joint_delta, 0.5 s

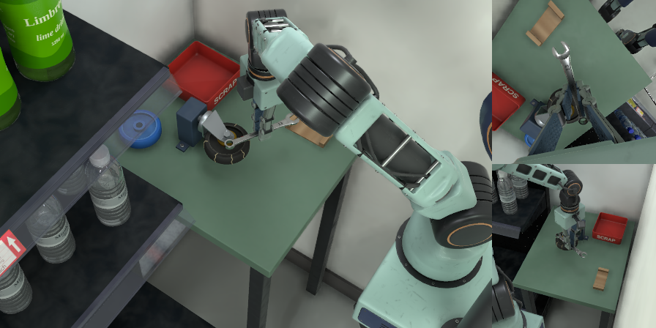R joints -40 40 -64 116 45 54 71, 448 -79 140, -1 -1 -100, -87 50 0, 11. Torso joints 417. Camera 5 673 1287, 30 -47 -83, -83 -56 2

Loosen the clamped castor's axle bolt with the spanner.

R570536531440511518481489
